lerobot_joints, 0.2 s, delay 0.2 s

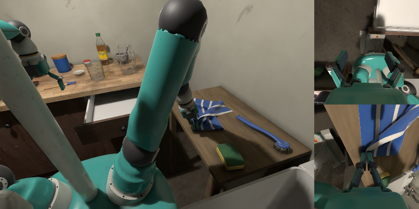R joints 42 -4 143 -68 34 25, 215 -469 883, -6 -34 -94, -16 -92 35, 2. L joints -25 15 94 -18 80 30, 423 125 1082, 0 0 -100, 0 -100 0, 96. Torso joints 499. Camera -231 -185 1367, 80 -19 -57, -27 -96 -6
{"right_j1.pos": 42.2, "right_j2.pos": -3.8, "right_j3.pos": 142.8, "right_j4.pos": -68.0, "right_j5.pos": 33.8, "right_j6.pos": 24.8, "right_grip.pos": 2, "left_j1.pos": -25.0, "left_j2.pos": 14.7, "left_j3.pos": 94.5, "left_j4.pos": -18.3, "left_j5.pos": 80.1, "left_j6.pos": 29.7, "left_grip.pos": 100, "t1.pos": 499.2}

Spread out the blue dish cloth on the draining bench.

{"right_j1.pos": 41.6, "right_j2.pos": -3.4, "right_j3.pos": 142.9, "right_j4.pos": -68.2, "right_j5.pos": 34.2, "right_j6.pos": 26.1, "right_grip.pos": 0, "left_j1.pos": -25.0, "left_j2.pos": 14.7, "left_j3.pos": 94.5, "left_j4.pos": -18.3, "left_j5.pos": 80.1, "left_j6.pos": 29.7, "left_grip.pos": 100, "t1.pos": 499.2}
